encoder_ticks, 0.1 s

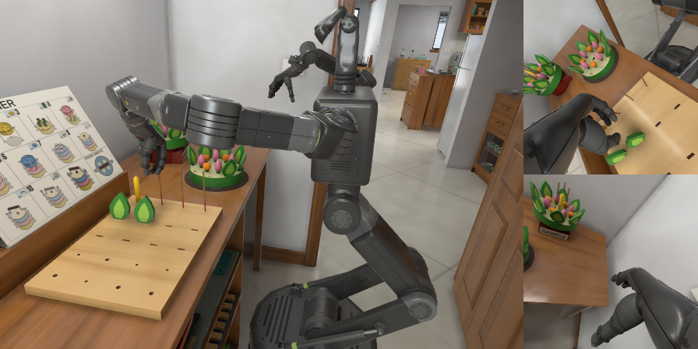R joints 79 109 -37 136 93 -89 52, 283 -412 273, 0 0 -100, 93 -37 0, 96, tips 15 -12 123, 21 106 124, 4 106 125, -13 107 122, -28 104 102. L joints 113 48 -106 79 122 -83 -69, 509 283 166, 3 27 -96, 11 96 27, 20, tips 15 -29 125, 24 -64 126, 7 -64 125, -10 -41 66, -21 -39 60. Torso joints 248. Base. Camera 25 1026 536, 20 -89 -40, -97 -24 5
2944,3291,1633,3597,3102,1034,2635,96,15,-12,123,21,106,124,4,106,125,-13,107,122,-28,104,102,3338,2600,839,2941,3440,1106,1259,20,15,-29,125,24,-64,126,7,-64,125,-10,-41,66,-21,-39,60,248,0,0,2048

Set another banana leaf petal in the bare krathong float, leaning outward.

2945,3290,1634,3596,3102,1033,2634,96,15,-12,123,21,106,124,4,106,125,-13,107,122,-28,104,102,3300,2633,828,2946,3406,1176,1319,20,15,-29,125,24,-65,126,7,-64,126,-10,-41,65,-21,-39,60,248,0,0,2048
